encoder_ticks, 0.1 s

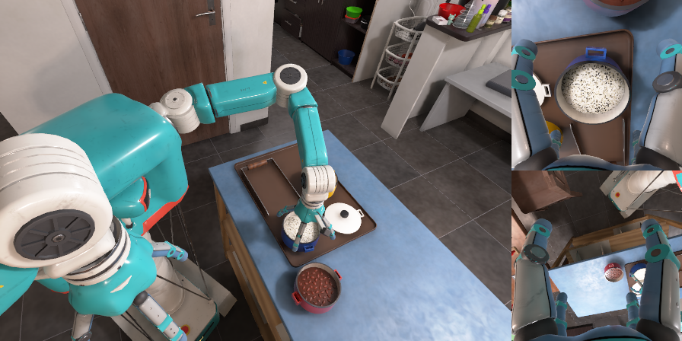R joints 116 44 -60 81 118 -116 -17, 404 -110 1263, 0 0 -100, 0 100 0, 126, tips 0 -73 123, 72 0 123, 0 72 123, -72 0 123. L joints 83 72 -91 104 -85 69 -33, 457 329 900, 1 -2 -100, 16 -99 2, 126, tips 0 85 116, 84 0 116, 0 -85 115, -85 0 116. Torso joints 434. Base. Camera 585 -119 1632, -39 55 -74, 81 59 2
3365,2547,1369,2969,3389,731,1853,126,0,-73,123,72,0,123,0,72,123,-72,0,123,2994,2868,1010,3232,1082,2837,1669,126,0,85,116,84,0,116,0,-85,115,-85,0,116,434,0,0,2048

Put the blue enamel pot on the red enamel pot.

3365,2547,1369,2968,3388,731,1853,126,0,-73,123,72,0,123,0,72,123,-72,0,123,2973,2897,1003,3257,1067,2824,1635,126,0,85,115,85,0,115,0,-85,115,-85,0,116,434,0,0,2048
